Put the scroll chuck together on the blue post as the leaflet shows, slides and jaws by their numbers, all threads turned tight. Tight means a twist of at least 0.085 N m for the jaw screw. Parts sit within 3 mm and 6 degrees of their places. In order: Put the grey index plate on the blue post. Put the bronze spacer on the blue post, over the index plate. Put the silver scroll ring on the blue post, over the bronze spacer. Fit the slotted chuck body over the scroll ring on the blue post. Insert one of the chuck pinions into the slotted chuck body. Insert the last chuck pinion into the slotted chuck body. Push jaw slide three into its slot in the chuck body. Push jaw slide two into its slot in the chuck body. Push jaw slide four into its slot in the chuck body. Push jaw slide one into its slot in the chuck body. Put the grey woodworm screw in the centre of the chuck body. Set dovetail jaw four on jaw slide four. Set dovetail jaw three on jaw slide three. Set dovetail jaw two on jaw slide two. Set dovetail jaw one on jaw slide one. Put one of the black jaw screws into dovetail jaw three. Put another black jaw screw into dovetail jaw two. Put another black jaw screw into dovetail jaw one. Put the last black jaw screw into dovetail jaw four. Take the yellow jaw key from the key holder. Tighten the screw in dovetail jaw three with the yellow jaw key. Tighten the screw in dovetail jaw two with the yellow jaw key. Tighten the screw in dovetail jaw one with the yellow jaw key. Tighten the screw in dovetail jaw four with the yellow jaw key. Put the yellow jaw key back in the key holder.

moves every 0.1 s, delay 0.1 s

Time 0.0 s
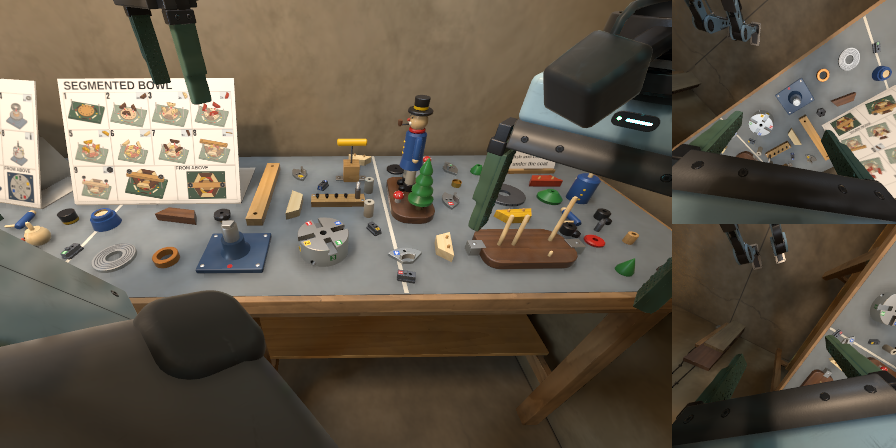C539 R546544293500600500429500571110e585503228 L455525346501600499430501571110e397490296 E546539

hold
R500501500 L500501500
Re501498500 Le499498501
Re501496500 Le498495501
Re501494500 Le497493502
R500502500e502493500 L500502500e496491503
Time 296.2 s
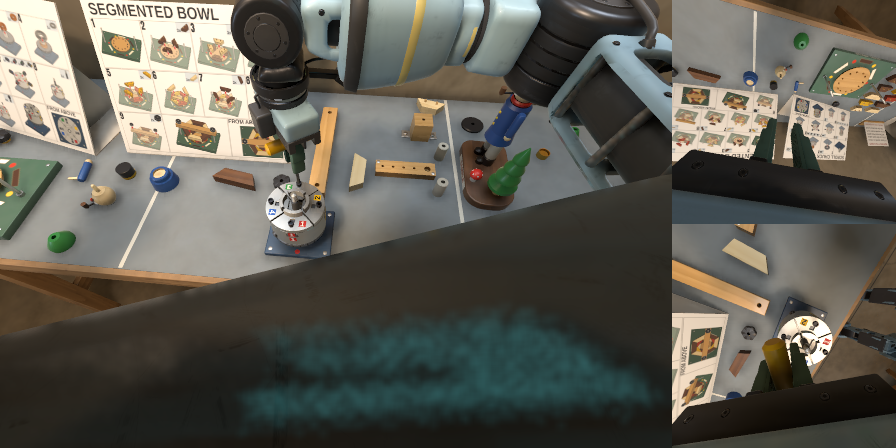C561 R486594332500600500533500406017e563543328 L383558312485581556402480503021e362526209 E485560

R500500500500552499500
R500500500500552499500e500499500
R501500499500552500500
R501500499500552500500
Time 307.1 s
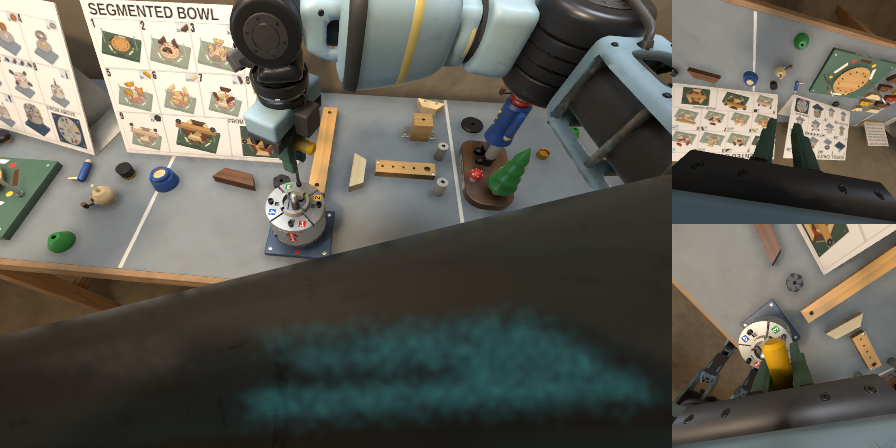C561 R486595332501600500547500589017e562543328 L383558312485582556402480503021e362526209 E485560

R500500500499500500500
hold
hold
R500500499500523500500
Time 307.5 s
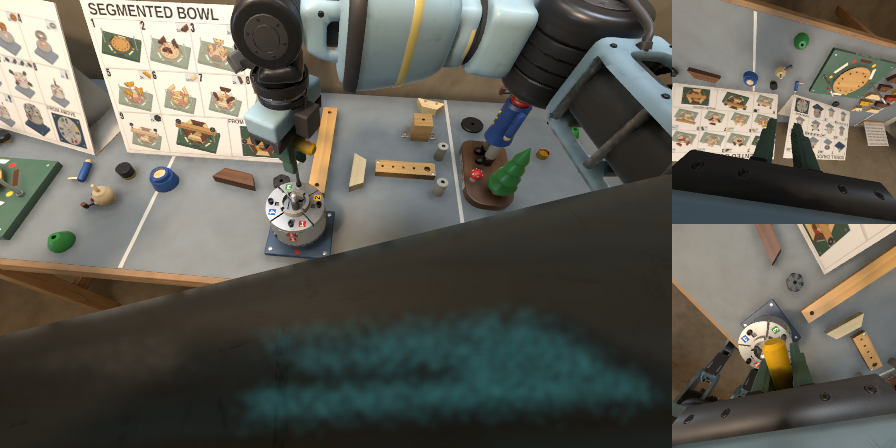C561 R486595332501600499546500589017e562543328 L383558312485582556402480503021e362526209 E485560

R500500499500546500500
R500500499500554500500
R500500499500554500500e500499500
R500500500499555500500
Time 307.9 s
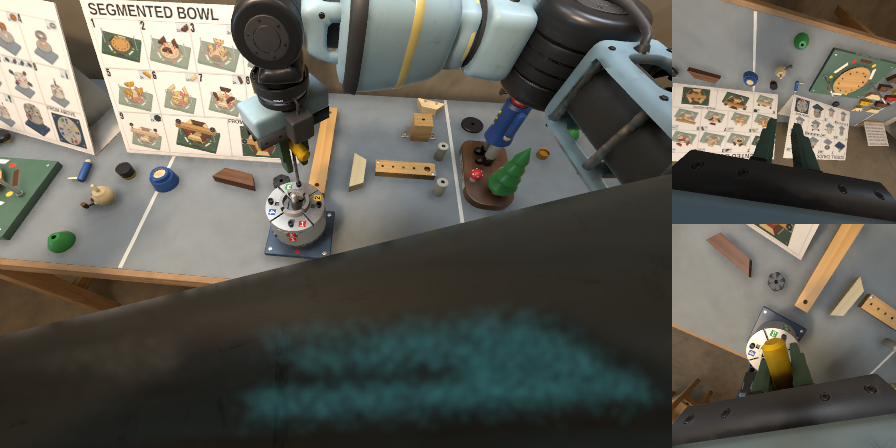C561 R486595332500600500590500543017e562544328 L383558312485582556402480503021e362526209 E485560

R500500500499555500500
R500500499500555500500
R500500499500555499500e500499500
R500500500499554500500
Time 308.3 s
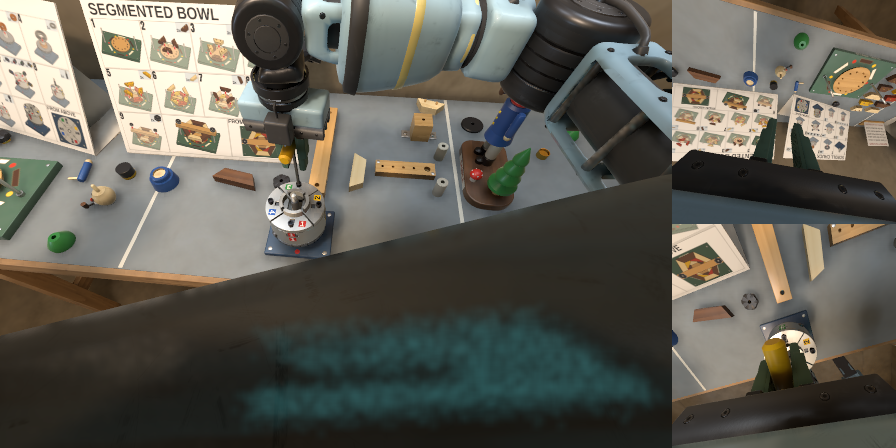C561 R486595332500600500593500463017e562544328 L383558312485582556402480503021e362526209 E485560

R500500500499554500500
R500500499500555500500
R500500499500555499500e499499500
R499500499500555499500
